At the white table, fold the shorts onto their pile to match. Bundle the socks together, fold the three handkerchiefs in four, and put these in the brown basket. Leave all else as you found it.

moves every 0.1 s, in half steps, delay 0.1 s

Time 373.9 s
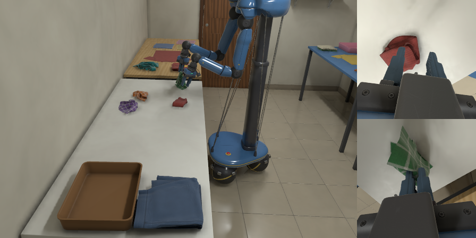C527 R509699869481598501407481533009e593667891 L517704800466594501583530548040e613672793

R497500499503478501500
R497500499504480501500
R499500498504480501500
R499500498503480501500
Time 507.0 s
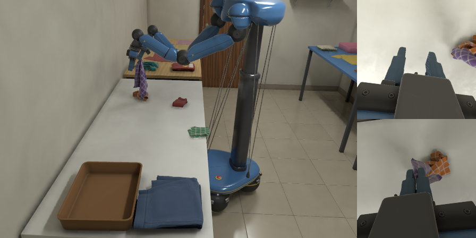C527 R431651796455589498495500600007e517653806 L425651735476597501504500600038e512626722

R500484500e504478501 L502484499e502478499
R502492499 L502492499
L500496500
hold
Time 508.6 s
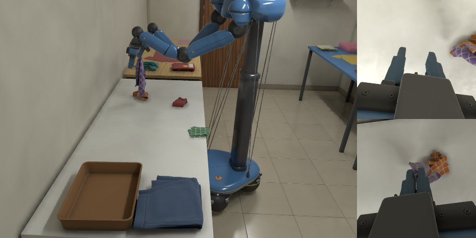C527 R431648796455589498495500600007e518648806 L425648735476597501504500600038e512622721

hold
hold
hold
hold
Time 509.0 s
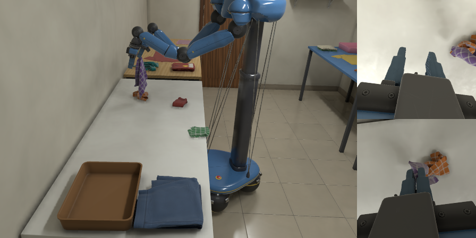C527 R431648796455589498495500600007e518648806 L425648735476597501504500600038e512622721

hold
hold
hold
hold
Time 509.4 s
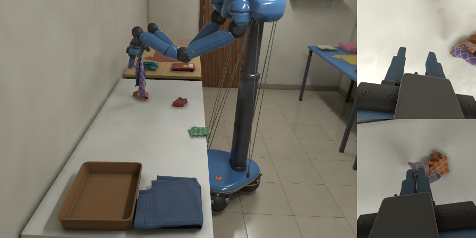C527 R431648796455589498495500600007e518648806 L425648735476597501504500600038e512622721

hold
hold
hold
hold
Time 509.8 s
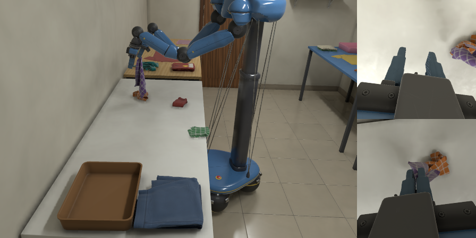C527 R431648796455589498495500600007e518648806 L425648735476597501504500600038e512622721

R504498486500498500500 L516506486
R509498471498494501500 L531514473499502503500
R513496464498494501500 L538518464
R515496463501494502500 L540516461499502503500
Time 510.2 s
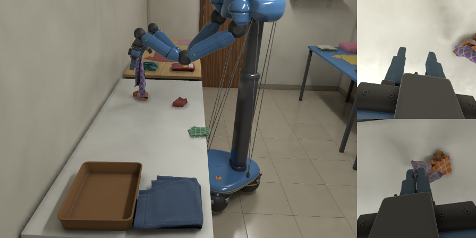C527 R432648793455589496492501600007e518648805 L429650731475597501505501600038e515626720

R514496461501492502500 L540516461499502503500
R512496462499492503500 L541520460497502503500
R514496459498492501500 L543520460497502503500
R515496457500492500500 L545520457496502501500
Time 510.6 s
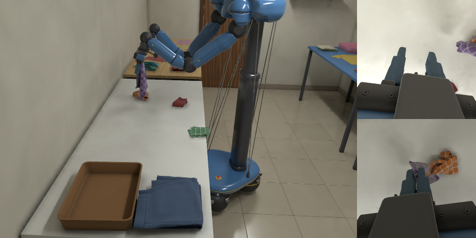C527 R435647784453588493487500599007e520649802 L438654722472596500507502600038e522637715

R515496452501492502500 L548522454497502503500
R517496450499492503500 L551524451497502503500
R518496447499490503500 L554524448499504503500
R518496447499490503500 L554524448497504503500
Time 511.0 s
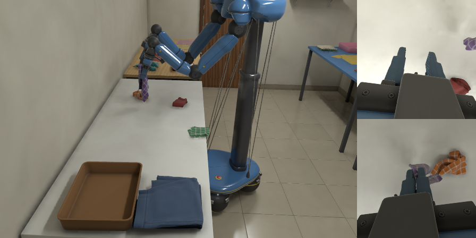C527 R438647773453588490481500598007e521649798 L449659712470595498508505600038e532647711

R518496447498490501500 L556526447497502503500
R517496445498490501500 L556526447497502503500
R519496445499490503500 L555526445497504503500
R519496445501490502500 L557526445497504503500
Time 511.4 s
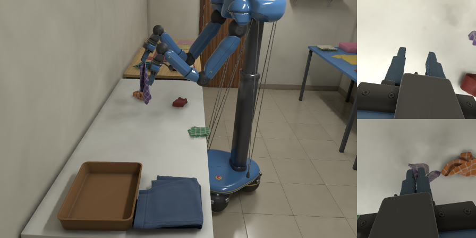C527 R442646761453587486473501596007e523649793 L461665700467594497511507599038e544656706

R519496445501490502500 L558526446497502503500
R518496447499490503500 L556526447497502503500
R517496450499490503500 L552524448497502503500
R517496452498490501500 L551522451497502503500
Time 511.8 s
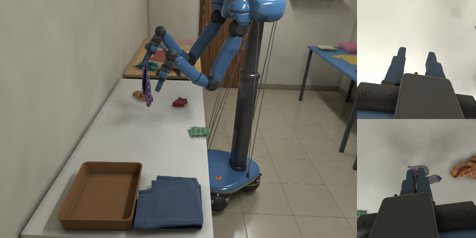C527 R446645749452586482466500594007e525649788 L474671687464593496513509599038e557662702

R516496454498492501500 L550522453497504503500
R514496455499492503500 L546522457497504503500
R513496458499492503500 L543520458497502503500
R514496459500492500500 L541520460497502503500
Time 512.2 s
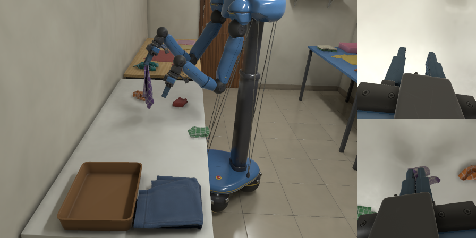C527 R450645739453586479460500591007e527648784 L484676677461592495515512598038e569666701

R512496462500492500500 L540518463
R513496464499494503500 L538516464499502503500
R512498466499494503500 L535516465
R511498471500494500500 L532516470499502503500
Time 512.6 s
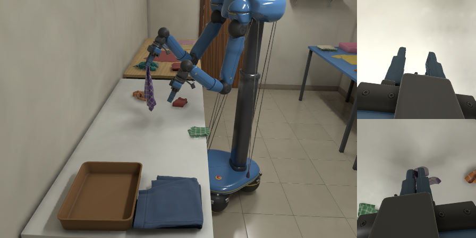C527 R452644730453585476455500589007e528647780 L493680669459591495516513598038e577668702

R506498481500496500500 L519508481
L508502493498500501500
hold
hold
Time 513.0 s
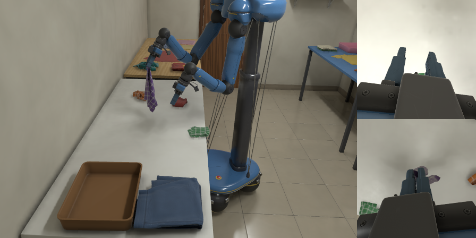C527 R454644727453585475453500588007e528647778 L496681665458591494517514598038e581668703

hold
hold
hold
hold
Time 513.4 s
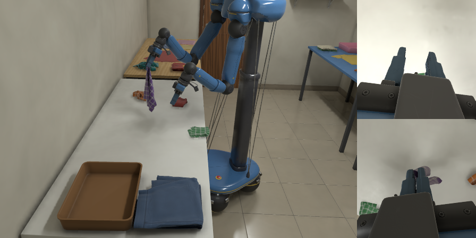C527 R453644727454585475453500588007e528647778 L496681665458591494517514598038e581668703

hold
B499502498
B496508494
B492516487
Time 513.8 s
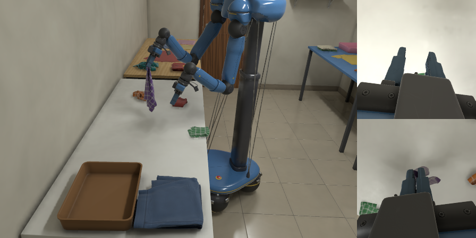C527 R453644728453585475453500588007e528647778 L496681666458591494517514597038e581668702

L503500497 B489525480
B486532475
B484537472
R504498494 B482539471
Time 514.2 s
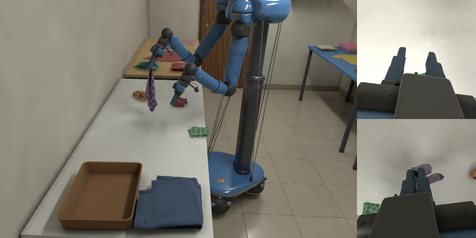C527 R458644726452585478459500591007e535647773 L497681662458591497523514596038e584668695

B483538471
B485535472
B487530476
B490522482
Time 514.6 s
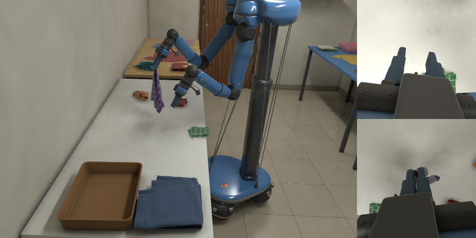C527 R466643723450585483467500594007e546647763 L498681655458591501532514594038e587668681

B494514488
hold
hold
hold
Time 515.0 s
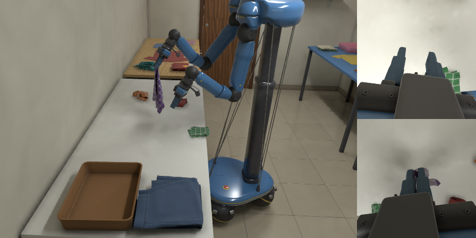C527 R467644722450585484470500595007e550647759 L498682654458591502535514593038e588668675

hold
hold
hold
B500500500
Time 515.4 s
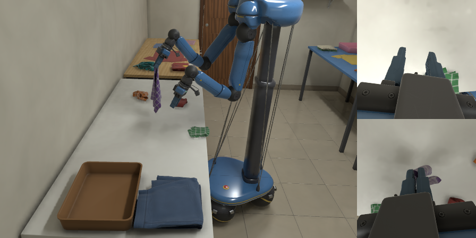C527 R467644723450585484470500595007e550647759 L497681655458591502535514593038e588668675

hold
hold
hold
hold
